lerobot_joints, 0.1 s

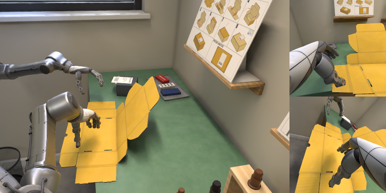R joints 39 44 -67 134 29 -67 39, 461 -32 880, 1 2 -100, 59 81 2, 103, tips 9 -9 133, 24 108 136, 7 112 135, -11 112 131. L joints -9 43 -8 129 39 -41 43, 531 297 905, 29 -57 -77, -95 -9 -29, 82, tips 11 -2 134, 25 -100 135, 6 -100 135, -12 -101 131. Torso joints 752. Base. Camera 446 -803 1495, 28 82 -51, 95 -30 3
{"right_j1.pos": 38.6, "right_j2.pos": 44.0, "right_j3.pos": -67.3, "right_j4.pos": 134.2, "right_j5.pos": 29.0, "right_j6.pos": -67.0, "right_j7.pos": 38.7, "right_grip.pos": 99, "right_thumb_x.pos": 8.9, "right_thumb_y.pos": -9.1, "right_thumb_z.pos": 133.3, "right_index_x.pos": 24.4, "right_index_y.pos": 107.8, "right_index_z.pos": 136.3, "right_middle_x.pos": 6.8, "right_middle_y.pos": 111.9, "right_middle_z.pos": 135.3, "right_ring_x.pos": -11.1, "right_ring_y.pos": 111.9, "right_ring_z.pos": 131.4, "left_j1.pos": -9.1, "left_j2.pos": 43.1, "left_j3.pos": -8.0, "left_j4.pos": 128.5, "left_j5.pos": 39.0, "left_j6.pos": -40.9, "left_j7.pos": 42.7, "left_grip.pos": 79, "left_thumb_x.pos": 10.7, "left_thumb_y.pos": -2.0, "left_thumb_z.pos": 133.5, "left_index_x.pos": 24.6, "left_index_y.pos": -99.8, "left_index_z.pos": 135.2, "left_middle_x.pos": 6.2, "left_middle_y.pos": -100.0, "left_middle_z.pos": 135.4, "left_ring_x.pos": -11.7, "left_ring_y.pos": -100.9, "left_ring_z.pos": 131.5, "t1.pos": 751.7, "forward.pos": 0.0, "left.pos": 0.0, "turn_left.pos": 0.0}

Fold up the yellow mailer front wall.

{"right_j1.pos": 44.4, "right_j2.pos": 41.8, "right_j3.pos": -67.0, "right_j4.pos": 127.6, "right_j5.pos": 37.1, "right_j6.pos": -63.6, "right_j7.pos": 33.4, "right_grip.pos": 91, "right_thumb_x.pos": 9.8, "right_thumb_y.pos": -3.1, "right_thumb_z.pos": 134.0, "right_index_x.pos": 25.2, "right_index_y.pos": 107.9, "right_index_z.pos": 135.2, "right_middle_x.pos": 6.8, "right_middle_y.pos": 107.7, "right_middle_z.pos": 135.4, "right_ring_x.pos": -11.1, "right_ring_y.pos": 106.9, "right_ring_z.pos": 131.4, "left_j1.pos": -13.9, "left_j2.pos": 38.1, "left_j3.pos": -11.0, "left_j4.pos": 133.4, "left_j5.pos": 26.4, "left_j6.pos": -41.5, "left_j7.pos": 38.8, "left_grip.pos": 61, "left_thumb_x.pos": 12.7, "left_thumb_y.pos": -13.0, "left_thumb_z.pos": 133.5, "left_index_x.pos": 24.6, "left_index_y.pos": -89.8, "left_index_z.pos": 135.2, "left_middle_x.pos": 6.2, "left_middle_y.pos": -90.0, "left_middle_z.pos": 135.4, "left_ring_x.pos": -11.7, "left_ring_y.pos": -91.9, "left_ring_z.pos": 131.5, "t1.pos": 751.6, "forward.pos": -0.1, "left.pos": -0.1, "turn_left.pos": 0.0}
